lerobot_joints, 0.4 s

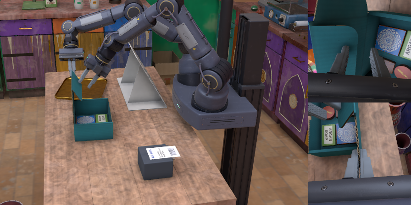R joints -10 61 -29 48 43 80 -105, 648 -103 192, 0 62 -79, 100 0 0, 2. L joints -41 47 -18 91 -47 28 -26, 592 -3 189, 58 0 -81, -81 0 -58, 36. Torso joints 537. Base. Camera 596 1724 923, -16 -89 -44, -99 17 2
{"right_j1.pos": -10.2, "right_j2.pos": 60.5, "right_j3.pos": -28.5, "right_j4.pos": 48.5, "right_j5.pos": 43.3, "right_j6.pos": 80.0, "right_j7.pos": -105.2, "right_grip.pos": 2, "left_j1.pos": -40.8, "left_j2.pos": 47.1, "left_j3.pos": -17.7, "left_j4.pos": 90.8, "left_j5.pos": -47.1, "left_j6.pos": 27.9, "left_j7.pos": -25.8, "left_grip.pos": 33, "t1.pos": 536.9, "forward.pos": 0.0, "left.pos": 0.0, "turn_left.pos": 0.0}

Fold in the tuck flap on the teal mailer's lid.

{"right_j1.pos": -10.2, "right_j2.pos": 60.5, "right_j3.pos": -28.6, "right_j4.pos": 48.4, "right_j5.pos": 43.3, "right_j6.pos": 80.2, "right_j7.pos": -105.1, "right_grip.pos": 0, "left_j1.pos": -37.7, "left_j2.pos": 39.9, "left_j3.pos": -9.6, "left_j4.pos": 86.8, "left_j5.pos": -39.8, "left_j6.pos": 41.8, "left_j7.pos": -36.7, "left_grip.pos": 33, "t1.pos": 536.8, "forward.pos": 0.0, "left.pos": 0.0, "turn_left.pos": 0.0}
